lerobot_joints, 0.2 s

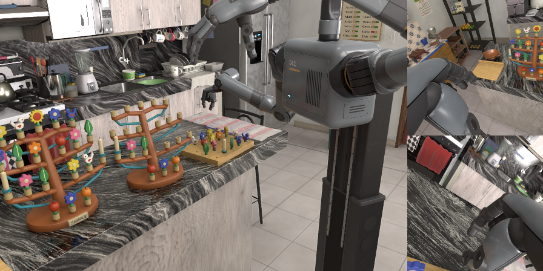R joints -22 21 63 102 21 -62 15, 149 -785 211, 10 -17 -98, 32 -93 19, 11, tips 17 27 124, 25 66 125, 6 43 75, -13 40 66. L joints 78 100 -40 106 119 -73 27, 531 278 641, -3 -34 -94, -96 26 -7, 96, tips 17 13 122, 29 -106 123, 6 -107 125, -18 -107 121. Torso joints 885. Base. Camera 836 969 743, -33 -88 -35, -93 36 -3
{"right_j1.pos": -21.9, "right_j2.pos": 20.7, "right_j3.pos": 63.2, "right_j4.pos": 102.2, "right_j5.pos": 21.1, "right_j6.pos": -62.1, "right_j7.pos": 14.9, "right_grip.pos": 12, "right_thumb_x.pos": 16.5, "right_thumb_y.pos": 27.0, "right_thumb_z.pos": 123.8, "right_index_x.pos": 25.2, "right_index_y.pos": 65.9, "right_index_z.pos": 125.4, "right_middle_x.pos": 5.6, "right_middle_y.pos": 43.5, "right_middle_z.pos": 74.8, "right_ring_x.pos": -13.1, "right_ring_y.pos": 40.4, "right_ring_z.pos": 66.3, "left_j1.pos": 78.2, "left_j2.pos": 99.9, "left_j3.pos": -39.9, "left_j4.pos": 106.1, "left_j5.pos": 119.3, "left_j6.pos": -73.4, "left_j7.pos": 27.0, "left_grip.pos": 100, "left_thumb_x.pos": 16.9, "left_thumb_y.pos": 12.7, "left_thumb_z.pos": 122.0, "left_index_x.pos": 29.1, "left_index_y.pos": -106.0, "left_index_z.pos": 123.5, "left_middle_x.pos": 5.6, "left_middle_y.pos": -106.9, "left_middle_z.pos": 124.6, "left_ring_x.pos": -18.0, "left_ring_y.pos": -107.0, "left_ring_z.pos": 121.0, "t1.pos": 885.1, "forward.pos": 0.0, "left.pos": 0.0, "turn_left.pos": 0.0}

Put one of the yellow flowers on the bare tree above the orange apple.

{"right_j1.pos": -21.8, "right_j2.pos": 20.3, "right_j3.pos": 62.6, "right_j4.pos": 94.7, "right_j5.pos": 23.5, "right_j6.pos": -54.8, "right_j7.pos": 10.9, "right_grip.pos": 12, "right_thumb_x.pos": 16.6, "right_thumb_y.pos": 26.8, "right_thumb_z.pos": 123.8, "right_index_x.pos": 24.7, "right_index_y.pos": 66.0, "right_index_z.pos": 125.4, "right_middle_x.pos": 5.6, "right_middle_y.pos": 43.5, "right_middle_z.pos": 74.3, "right_ring_x.pos": -13.3, "right_ring_y.pos": 39.9, "right_ring_z.pos": 65.6, "left_j1.pos": 78.2, "left_j2.pos": 99.8, "left_j3.pos": -39.9, "left_j4.pos": 105.9, "left_j5.pos": 119.2, "left_j6.pos": -73.4, "left_j7.pos": 26.9, "left_grip.pos": 100, "left_thumb_x.pos": 16.9, "left_thumb_y.pos": 12.7, "left_thumb_z.pos": 122.0, "left_index_x.pos": 29.1, "left_index_y.pos": -106.0, "left_index_z.pos": 123.5, "left_middle_x.pos": 5.6, "left_middle_y.pos": -106.9, "left_middle_z.pos": 124.6, "left_ring_x.pos": -18.0, "left_ring_y.pos": -107.0, "left_ring_z.pos": 121.0, "t1.pos": 885.1, "forward.pos": 0.0, "left.pos": 0.0, "turn_left.pos": 0.0}
